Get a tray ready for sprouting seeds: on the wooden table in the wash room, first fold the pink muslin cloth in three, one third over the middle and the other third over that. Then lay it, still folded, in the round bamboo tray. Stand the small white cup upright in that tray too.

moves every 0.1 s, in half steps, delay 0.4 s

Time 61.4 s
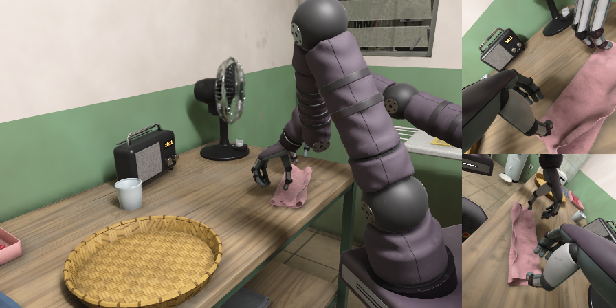C519 R561613569500600500428500430042t515513639i521570641m504570641r487571636l472574621e619555511 L535619524499600500577501437047t515490639i521428640m504427640r487427636l472425621e544502435

R504504498500488500500 L516496484500544500500t500492499i500504499m500501499
R505508497497490499500e498554508 L513496486499540498500t500499500i500501500m500501500
R504506495498492501500e494524501 L512496489499534498500i500499500m500500501e498500483
R504502495500494500500e495508496 L510494490499530498500m500499501
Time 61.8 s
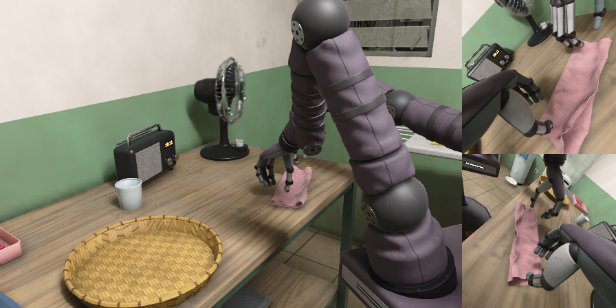C519 R560614569500600500433500426042t515513639i521571641m504570641r487571636l472574621e618560513 L537618522499600500558501419045t515490640i521430640m504429640r487428636l472426621e543501428

R505504497500494500500e495498496 L510496490500528500500e501502490
R506504499500494500500e501488497 L510494490500528500500e499506485
R504502498500494500500e509484500 L513496491500530500500
R501500497500492500500e511486503 L513496491502528499500
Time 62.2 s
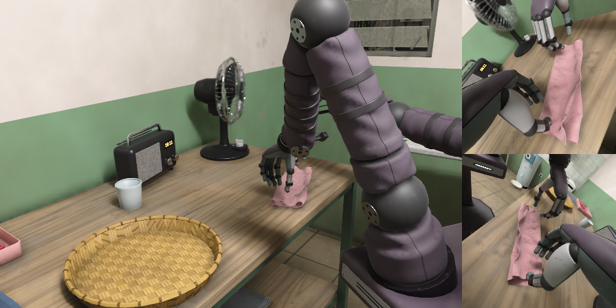C519 R561615569500600500437500422042t515513639i521570641m504570641r487571636l472574621e618568515 L539617520499600500537500407040t515486639i521431640m504430640r487429636l472426621e542500424

R501498497e511488508 L511496492502524499500
R499500498499494498500e513494507 L509498491499520498500
R500498500499494498500e508496507 L507500492499520498500
R500496500500494500500e512498509 L507498492499520498500
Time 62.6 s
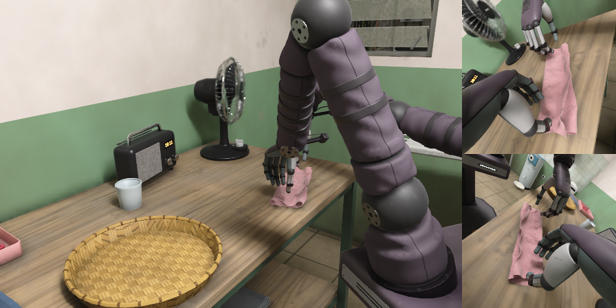C519 R561617569500600500440500420042t515513639i521570641m504570641r487571636l472574621e618567514 L541617518499600500520500402042t515487639i521430640m504429641r487429636l472426621e542501422

R500498500500494500500e515504515 L505498493500520500500
Re516506512 L506496494502516499500
R502496499500496500500 L504496495502510499500
hold
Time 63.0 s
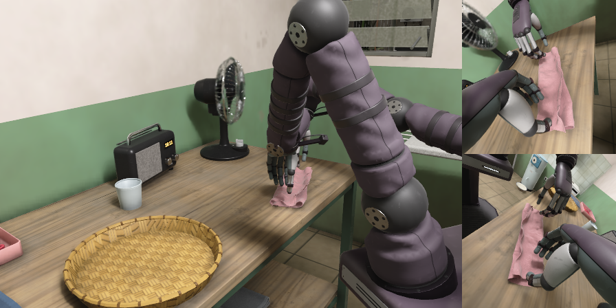C519 R561617569500600500442500418042t515513639i521571641m504570641r487571636l472574621e619565515 L543617517500600500506500400042t515487639i521430640m504429641r487429636l472426621e540502420

hold
hold
hold
R499512494e522500515 L500512500
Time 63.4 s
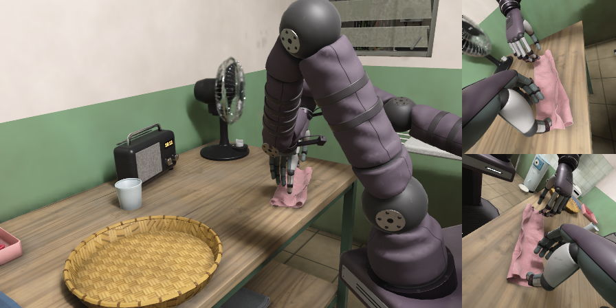C519 R560617569500600500445500417042t515513639i521571641m504570641r487571636l472574621e622565517 L543617516500600500497500400042t515487639i521430640m504429641r487429636l472426621e537504418

R496526489e536500524 L498526501500498500500
R496538489500498500500e536506524 L497538499
R499542489 L499540498
R501538493 L501538497
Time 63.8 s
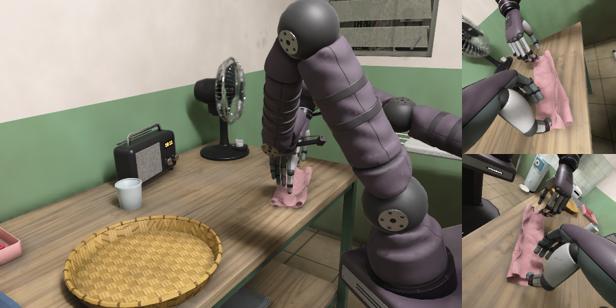C519 R560617569500600500445500416042t515513639i521571641m504570641r487571636l472574621e622566517 L543617516500600500496500400042t515487639i521430640m504429641r487429636l472426621e536504418

R502534495 L501534497e460528515
R503522496 L502524499e471522509
Le481512503
hold
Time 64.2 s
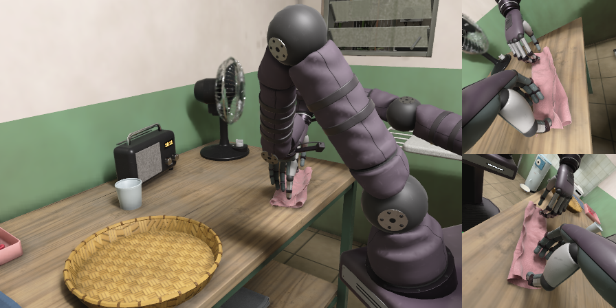C519 R559622568500600500446500416042t515513639i521571641m504570641r487571636l472574621e627566520 L543622516500600500497500400042t515487639i521430640m504429641r487429636l472426621e531507420

hold
R502502499
hold
Rm500501500 Lt500499501i500499501
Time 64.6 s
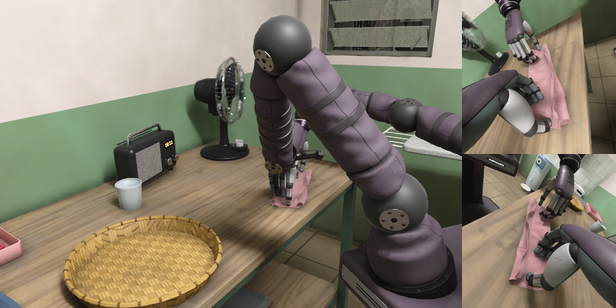C519 R559627568500600500446500416042t515513639i521570641m504570641r487571636l472574621e629567522 L543627516500600500497500400042t515487639i521430640m504430641r487429636l472426621e526510422

Rt499501501
Rt500505501i500495500m500495500r500495500l500495500 Lt500495500i500504500m500505500r500505500l500505500
R502502495t500505500 L503502501i500505500
R501502493t500505500i500495500m500495500r500495500l500495500 L502502504t500495500i500505500m500505500r500505500l500505500
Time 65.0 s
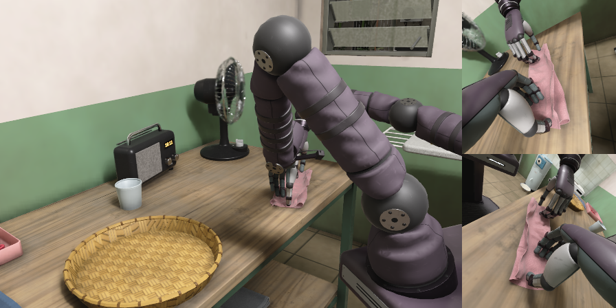C519 R559627568500600500446500416042t515513639i521570641m504570641r487571636l472574621e629567521 L543627516500600500497500400042t515487639i521430640m504429641r487429636l472426621e526510422

R500502491t500505500i500495500m500495500r500495500l500495500 L503502505t500496500i500505500m500505500r500505500l500505500
R500502491t500505500i500495500m500495500r500495500l500495500 L503502505t500496500i500505500m500505500r500505500l500505500e489508506
R501502490t500505500i500495500m500495500r500495500l500495500 L503502505t500495500i500505500m500505500r500505500l500505500e489510504
R501502490t500505500i500495500m500494500r500495500l500495500 L505502504i500505500m500505500r500505500l500505500e489510504
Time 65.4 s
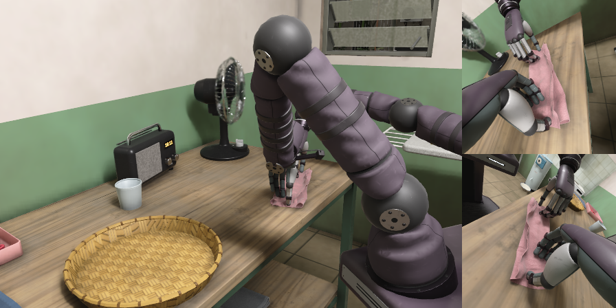C519 R559627568500600500446500416036t515516640i521566641m504566641r487567636l473569621e629567521 L543627517500600500497500400036t515484640i521433641m504433641r487433636l472431621e526510422

R501502490t500506500i500495500m500494500r500495500l500495500 L505502504t500495500i500505500m500505500r500505500l500505500e489508506
R500502491t500506500i500495500m500494500r500494500l500495500 L505502504t501495500i500505500m500505500r500506500l500506500e490508508
R500502491t500506500i500494500m500494500r500494500l500495500 L505502504t501494500i500505500m500506500r500506500l500506500e490508508
R500502491t500507500i500494500m500494500r500494500l500495500 L506502506t501494500i500506500m500506500r500506500l500506500
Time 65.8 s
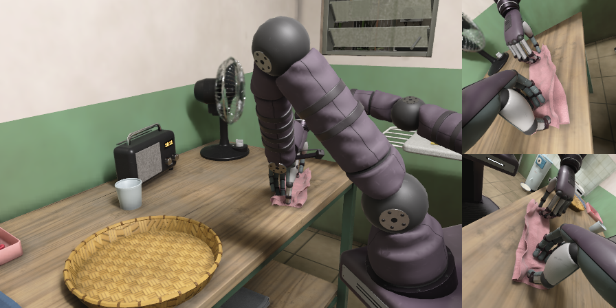C519 R559627566500600500446500416027t515519640i521560641m504560641r487561636l473563621e631566522 L543627518500600500497500400027t515481640i521439641m504439641r487439636l472437621e526511423

R500502491t500507500i500494500m500494500r500494500l500495500 L506502506t501494500i500506500m500506500r500506500l500506500
R500502491t501507499i500494499m500494499r500494500l500495500 L503504505t500494500i500506500m500506500r500506500l500506500
R501502493t501508499i500494499m500494499r500494500l500495500 L503504505t500494500i500506500m500506500r500506500l500506500
R501502493t501508499i500494499m500494499r500494500l500495500 L503504505t500493499i500506499m500506499r500506500l500506500
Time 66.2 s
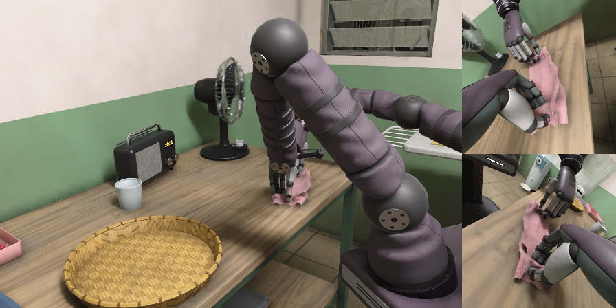C519 R558627565500600500446500416015t514524640i521554641m504553641r487553636l472557621e632565523 L543627519500600500497500400017t515477640i521445641m504445641r487446636l472444621e525511424

R501502493t500502500i500494500m500495500l500495500 L505504504t500498499i500507499m500506499
R500502491i500493499l500495500 L505504504t501497499i500504499m500503499r500503499
R501504490t501509498i499496498m500498499 L505504504t501492499
Rt502515497i499495497m500497498 L505502504t502487498i499503498m500502499
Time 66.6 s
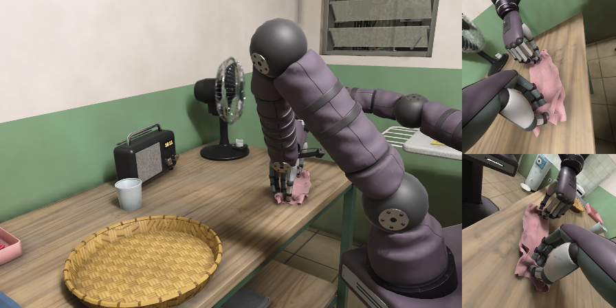C519 R558626564500600500446500416004t514529640i521549641m504547641r487546636l472550621e633565523 L544627520500600500497500400006t514473640i521452641m504452641r487454636l472452621e525512425

R502504495t502518496i498494497m500497498 Lt502485496i499504497m500502498
Lt502486496i499506497m500503498
hold
Rt503515496
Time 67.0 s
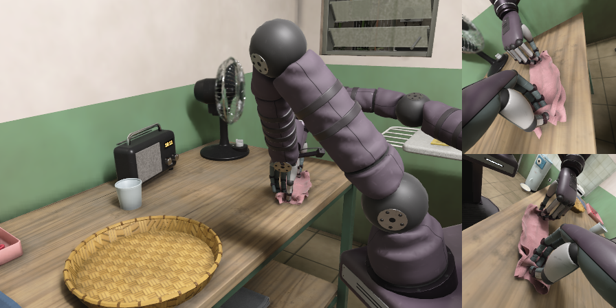C519 R558626563500600500446500416002t513527641i521546641m504544641r487543636l472545621e634564523 L544627521500600500497500400003t514473640i521455641m504454641r487458636l472455621e525512426

Ri499492496
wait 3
Le488510500
Le479516495
Le473522492
Le467526490
Le465530490
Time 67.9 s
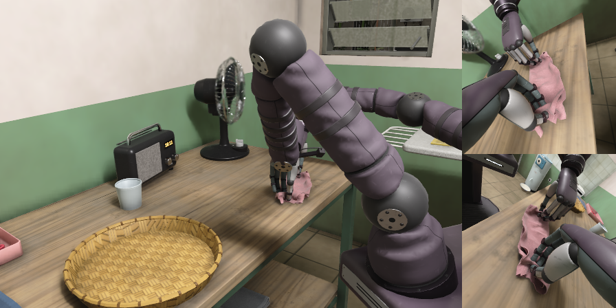C519 R558626563500600500446500416000t513530640i521547641m503544641r487543636l472544621e635564524 L544627521500600500497500400002t514471640i521454641m504454640r487458636l472455621e525512426

R501492497 L502492499
R501476497 L502474499
R499456494 L499456498
R497440490 L496440493t501487497
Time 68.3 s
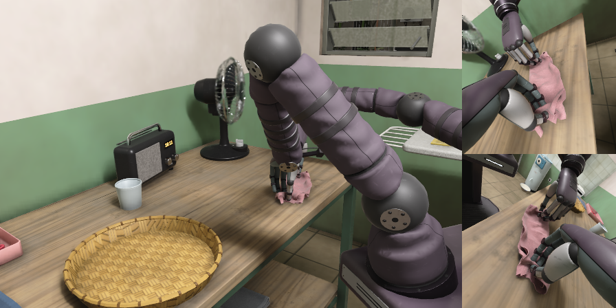C519 R558626563500600500446500416000t513530640i521547641m503544641r487543636l472544621e635564524 L544627521500600500497500400002t515471640i521454641m504454640r487458636l472455621e522514425

R495434487 L492436489
R491438484 L489436488
R490446485 L486444487
R490458485 L486454487501498502500
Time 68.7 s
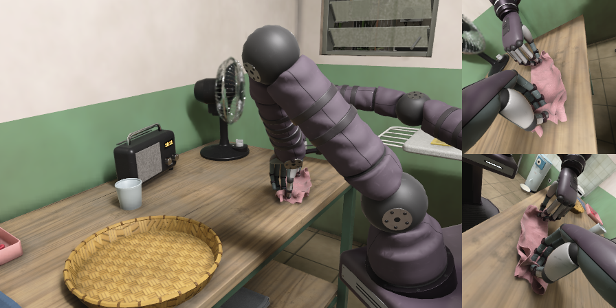C519 R557624563500600500446500416000t513531640i521547641m503545641r487543636l472544621e635563523 L544624521500600500497500400002t515471640i521454641m504453641r487458636l472455621e523513422

R490466485 L486464487
R490468485 L488468486
R491468484 L490468485
R491468484 L493468483
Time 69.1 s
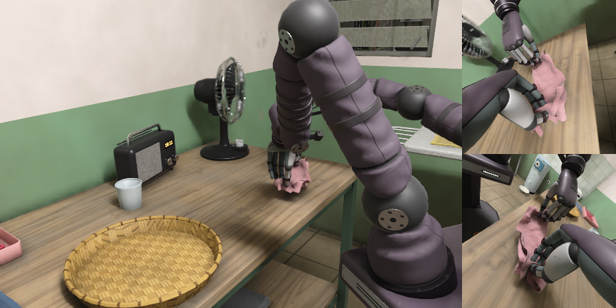C519 R556613561500600500446500416000t513531640i521546641m503545641r487543636l472544621e633558521 L542613520500600500497500400002t515471640i521454641m504453641r487458636l472455621e538503418

R491468484 L492470481
R482464476 L482466476498502501500
R474458464499502503500 L470460466
R463454454499504503500 L460454456500504500500
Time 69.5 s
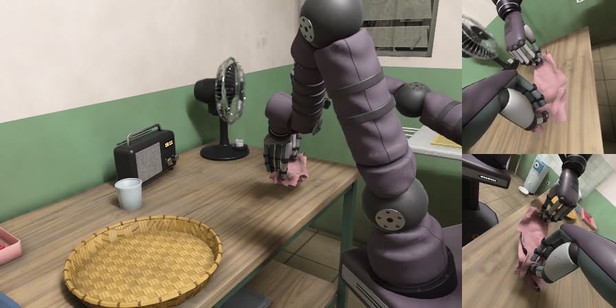C519 R554608558500600500446500416000t513531640i521546641m503545641r487543636l472544621e631555520 L539607518500600501498501400002t515471640i521454641m504453641r487458636l472455621e546499415

R454456441500506504500 L449454444499506498500
R438466424499506507500 L432464430499508498500
R426478411499508510500 L416476418499510498500
R420488404499510510500 L407488409500512500500
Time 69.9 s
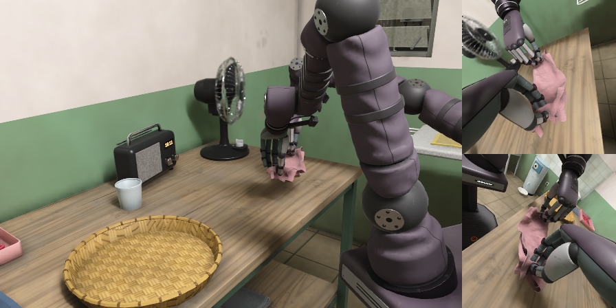C519 R551602555500600500446500416000t513531640i521546641m503545641r487543636l472544621e630553518 L536602514499600500497500400002t515471640i521454641m504453641r487458636l472455621e551497412

R419494401499512510500e499482489 L404494407500512500500
R418498399500512512500 L403498405498512501500
R419498401500512512500 L403498405498512501500
R419498398498512513500 L403498405498512501500
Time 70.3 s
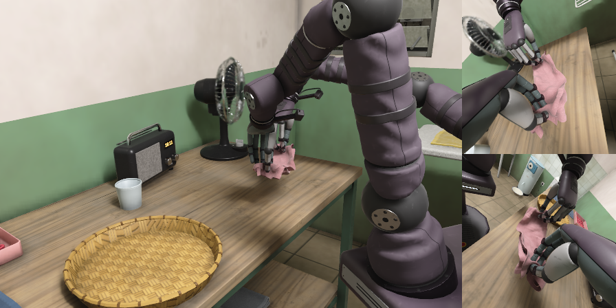C519 R540596543496600500443498418000t513531640i521546641m503545641r487543636l472544621e630548515 L525596503500600500494500400002t515471640i521454641m504453641r487458636l472455621e556497406

R419498398498510513500 L403498405500512500500
R418500399500510512500 L401498406500512500500
R419498401500510512500 L403498405500512500500
R419498401500512512500 L403498405498512501500
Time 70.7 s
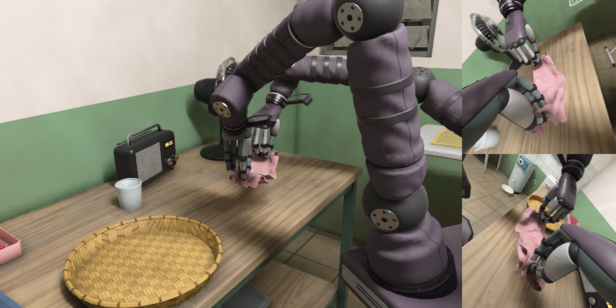C519 R526595526491600500437494422000t513531640i521546641m503545641r487543636l472544621e629544513 L508595487500600500487500401002t515471640i521454641m504453641r487458636l472455621e555497403

R419498401499512510500 L403498405498512501500
R418498399500512512500 L403498405498512501500
R418498399500512512500 L403498405500512500500
R418498399498512513500 L403498405500510500500
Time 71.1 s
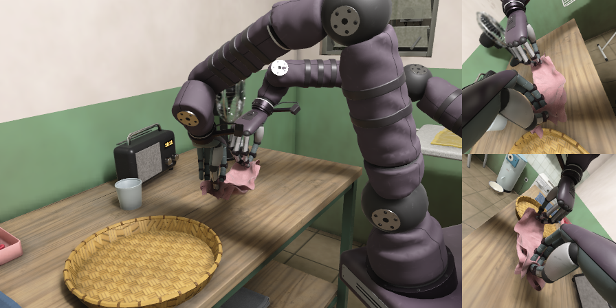C519 R511595509485599500433489427000t513531640i521546641m503545641r487543636l472544621e623542508 L490595471500600500480501402002t515471640i521454641m504453641r487458636l472455621e550498404

R418498399498512513500 L404498407500510500500
R418500399500510512500 L404500407498510501500
R420504400500510512500 L404506407498512501500e414556517
R421514402499510510500 L406516408498510501500e408568511
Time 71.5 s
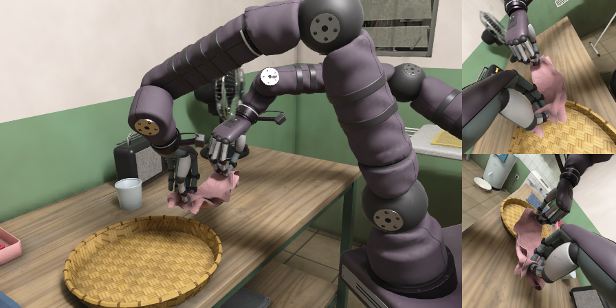C519 R496595492479598500429485432000t513531640i521546641m503545641r487543636l472544621e615540500 L473595455500600500472500404002t515471640i521454641m504453641r487458636l472455621e541501409

R424532407500508509500 L410532410500508500500e405576506
R430552413499506507500 L419552419500506500500
R442562427500504504500 L434562433
R458560448 L454560452
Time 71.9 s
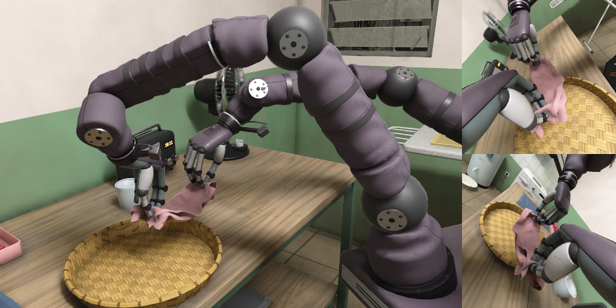C519 R481596475473596501426479436000t513531640i521546641m503545641r487543636l472544621e605541489 L456595440500600500466500406002t515471640i521454641m504453641r487458636l472455621e528508413

R476544468 L472542470
R490522482 L487522484
hold
hold
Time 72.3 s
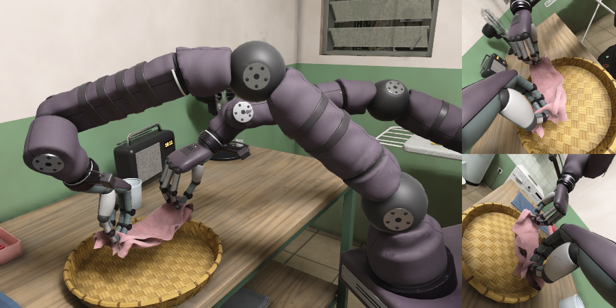C519 R468603460469595501424476440000t513531640i521546641m503545641r487543636l472544621e595548477 L441603425501600500463500407002t515471640i521454641m504453641r487458636l472455621e513521414

hold
hold
R503514501 L503514501
R504532500 L504532500
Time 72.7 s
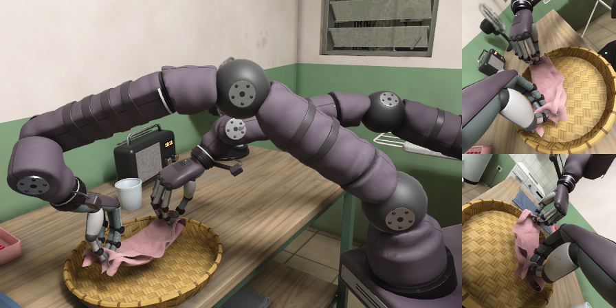C519 R464609456469595502424476440000t513531640i521546641m503545641r487543636l472544621e592553473 L437609422500600500462500407002t515471640i521454641m504453641r487458636l472455621e508527414

R505554502 L505552502
R505562502 L504562500
R505562502 L504562503
R505554502 L504554503
R503534501 L503532501501502502500
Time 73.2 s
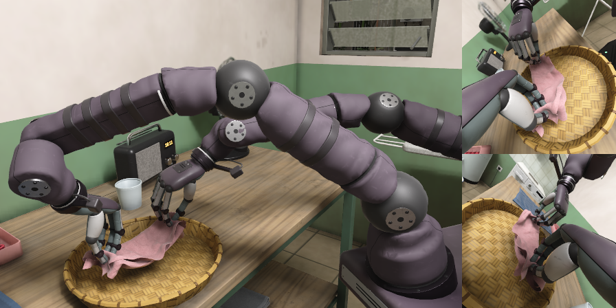C519 R464611456469595502424476440000t513531640i521546641m503545641r487543636l472544621e592553473 L437611422500600500462500407002t515471640i521454641m504453641r487458636l472455621e508527414

hold
L504502498
R504498498
hold
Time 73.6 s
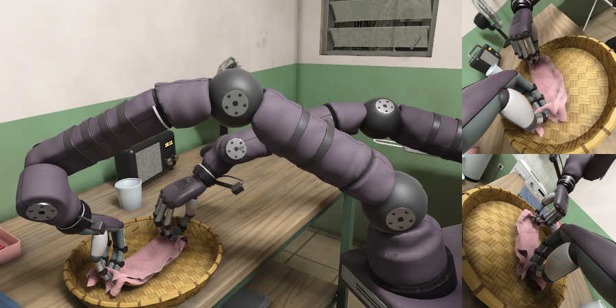C519 R464622457469595502424476440000t513531640i521546641m503545641r487543636l472544621e591557475 L437622422500600500463500407002t515471640i521454641m504453641r487458636l472455621e505531414

hold
R504494498t503511497i499496498m501498498r500502500l500503500 L502494499t501490497i499504498m500502499r500498501l500498500
R504488498t503500499i500507500m500508500r499512501l500510501 L502488499t500500499i500493500m500492500r500490501l500490501
R504474498t502487500i500519500m500516500r499519501l499521501 L502474499t500511500i500481500m500487499r498477501l499479501
R504456498t502482500i500516499m500519500r500519500l500523500 L503456501t500515500i500483499m500482499r499477500l500476500
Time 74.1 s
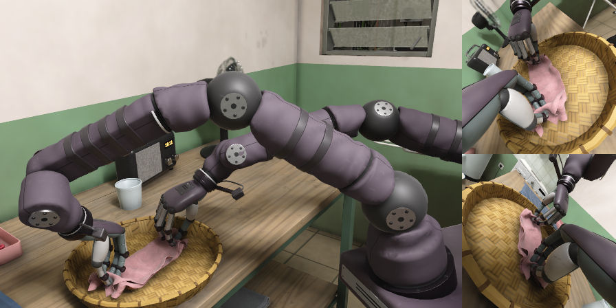C519 R465624457469595502424476440000t513531640i521546641m503545641r487543636l472544621e591558475 L438624422500600500462500408002t515471640i521454641m504453641r487458636l472455621e505531414

R502426499t500484500i500516499m501513499r501511498 L503426501t500514500i500484500m500485500r501485499l501484499
R505400502t500493500i500508500m500509499r501510499l501508499 L503400501500498500500t500501500i500497500m500495501r502498499l501498499
R522384511500502500500t500498500 L504384507500494500500t500509500i500489500m500489500r501490500l500491499
R542386523499504498500m500503500r500504500 L506386519500490500500t501517500i500479500m500479500r500482500l500482499
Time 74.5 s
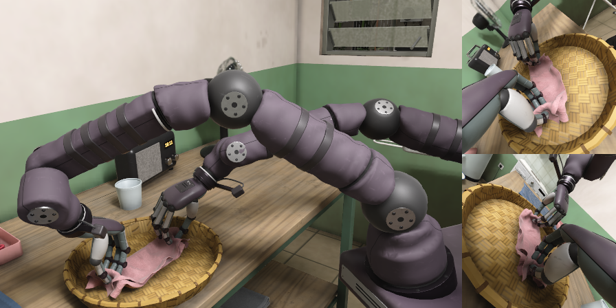C519 R465622457469595502424476440018t515525640i521558641m504557641r486558637l472560622e591557475 L437622422500600500462500408018t515476639i521442641m504443640r486441637l472439622e505531414

R572410540498506496500l500501500e563416548 L508412535500484500500t501527501i500469500m500470500r500471501l500468500
R594438556499508494500e580416563 L508442548500478500500t500528499i500471500m500477501r501477501l500474500
R611466565498508492500e592418568 L509470554500474500500t500520499m500482500r500480499l500485499
R617482568498508492500e595426562 L508484557500472500500
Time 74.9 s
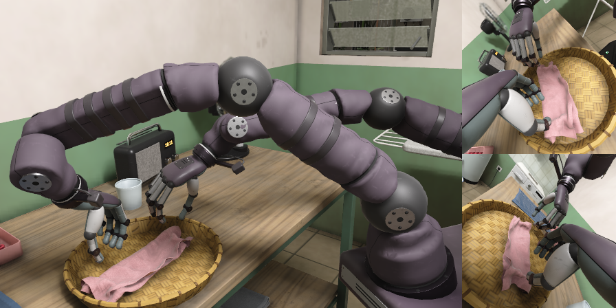C519 R466606458469595502423476440040t515514640i521569641m504569640r488570636l473572621e593551474 L438606423500600500463500407044t515488640i521428640m504428640r487428636l472425621e509526413

R620490569498508492500 L508490557500470500500t500504499
R620492569498508492500 L508492560500470500500
R618492570498510492500 L508494560501470502500
R618492570498510492500 L508494561501472502500
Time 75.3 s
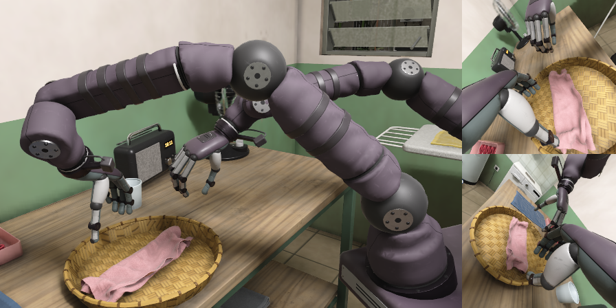C519 R482595467472596502420478444040t515514640i521569641m504569640r487570636l473573621e606536484 L439596431500600500476500403108t515519639i521395641m504397641r488397636l472395621e515519414

R617492568498510492500 L507494562501472502500
R617490568498508492500 L503494564500472500500
R617490568498508492500 L500494566501472502500
R618492570498508492500 L498496567501472502500
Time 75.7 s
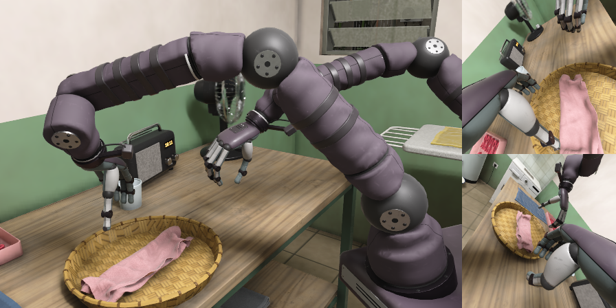C519 R502594479476597503416480449040t515514640i521569641m504569640r487570636l473573621e623524493 L439595442500600499493499400112t515521638i521395641m504395641r487394636l472395621e520515416

R618492570498508492500 L496496568501470502500
R617492568497508490500 L494498572500470500500
R617492568497508490500 L490500574500470500500
R617492568500508491500 L489500576501472502500
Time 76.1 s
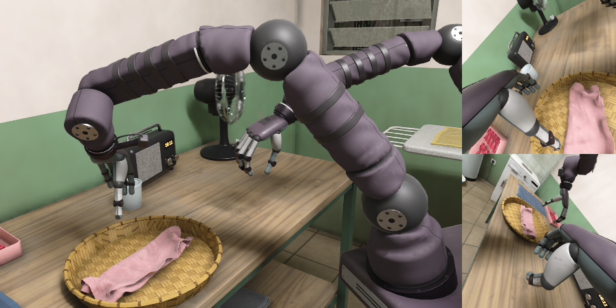C519 R522593492480598503413483454040t515514640i521569641m504569640r487570636l473573621e641518498 L439595453500600499510499401112t515521638i521395641m504395641r487394636l472395621e524512418

R618490570498510492500 L488500577501472502500
R618490570498510492500 L486500578501472502500
R618490570498508492500 L481502579501472502500
R618492570498508492500 L481502581501472502500
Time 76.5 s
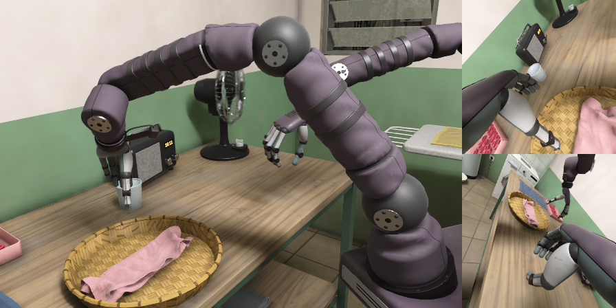C519 R542592504484599502410487458040t515514640i521569641m504569640r487570636l473573621e657514500 L438595465501600499528499404112t515521638i521395641m504395641r487394636l472395621e525511420

R617492568498508492500 L477502583501472502500
R617492568498510492500 L476502586501470502500
R618492570498510492500 L474504585501470502500
R618492570498508492500 L475504587501470502500
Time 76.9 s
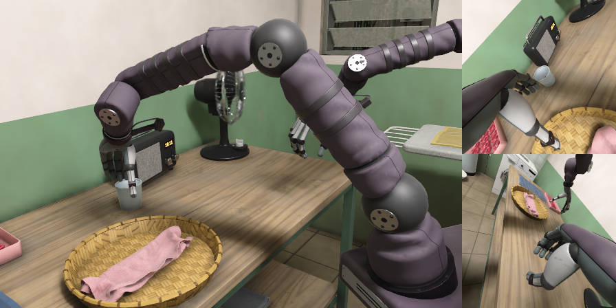C519 R562591516488599502408490463040t515514640i521569641m504569640r487570636l473573621e673512499 L435596479501600499544499410112t515521638i521395641m504395641r487394636l472395621e525512426

R618492570498508492500 L475504587501472502500
R617492568498508492500 L473504588501472502500
R614492567498510492500 L474504585501472502500
R608492564498508492500 L476504581501474502500
